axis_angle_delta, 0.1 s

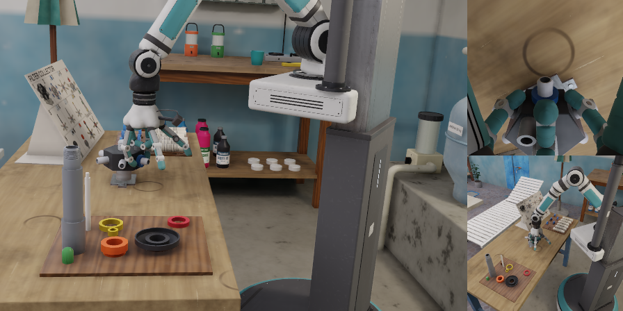R 371 396 64, 0 0 -100, 75 67 0, 99, tips 0 -119 127, 110 -36 130, 20 27 147, 13 -17 93, -32 -10 147. Base. Camera -483 1528 482, 44 -85 -27, -88 -47 6

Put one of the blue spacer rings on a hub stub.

position: 0.0 0.0 0.0; gripper: 9.8; thumb: 0.0 0.0 0.0; index: 0.1 0.0 -0.1; middle: -0.2 -0.3 -0.1; ring: 0.0 0.0 0.0; little: 0.8 0.2 -0.2
base: 0.0 0.0 0.0
